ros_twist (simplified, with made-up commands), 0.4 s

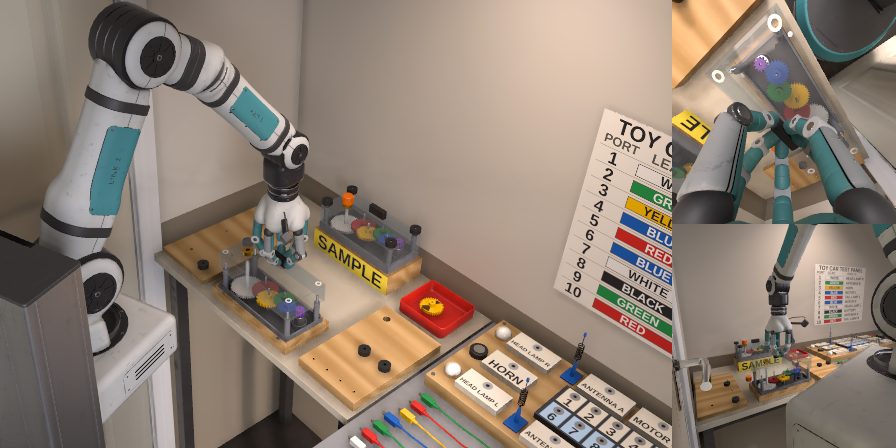R 488 -116 935, 0 0 -100, 34 94 0, 20, tips 0 -23 145, 10 -2 146, 11 11 144, -11 10 144, -11 -3 145. Base. Camera -640 -737 1928, 75 34 -58, 45 -89 7

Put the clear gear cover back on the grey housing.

twist: {linear: {x: 0.001, y: -0.003, z: -0.040}, angular: {x: 0.00, y: 0.00, z: 0.00}}
gripper: {position: 0.005}
thumb: {thumb_x: 0.000, thumb_y: 0.000, thumb_z: 0.000}
index: {index_x: -0.002, index_y: 0.000, index_z: 0.000}
middle: {middle_x: -0.003, middle_y: 0.002, middle_z: 0.000}
ring: {ring_x: 0.000, ring_y: 0.003, ring_z: 0.000}
little: {little_x: 0.000, little_y: -0.003, little_z: 0.000}
cmd_vel: {linear: {x: 0.000, y: 0.000}, angular: {z: 0.000}}
